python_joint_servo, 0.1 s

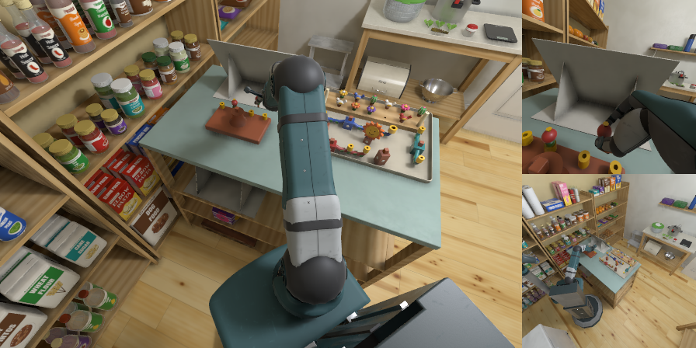R joints 23 50 88 -16 41, 753 -261 124, 56 19 -81, 55 -81 19, 12, tips 15 27 124, 15 64 125, 7 45 64. Torso joints 687. Base. Head -29 54. Camera 4 138 768, 51 -28 -81, -48 -88 0
arm.servo_j([0.406, 0.872, 1.533, -0.276, 0.723])
arm.gripper.move(0.012)
arm.move_thumb(0.015, 0.027, 0.124)
arm.move_index(0.015, 0.064, 0.125)
arm.move_middle(0.007, 0.045, 0.064)
torso.move(0.687)
base.move(0.000, 0.000, 0.000)
head.move(-0.500, 0.951)

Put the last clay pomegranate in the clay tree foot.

arm.servo_j([0.371, 0.887, 1.515, -0.274, 0.729])
arm.gripper.move(0.000)
arm.move_thumb(0.016, 0.035, 0.122)
arm.move_index(0.016, 0.058, 0.124)
head.move(-0.498, 0.950)
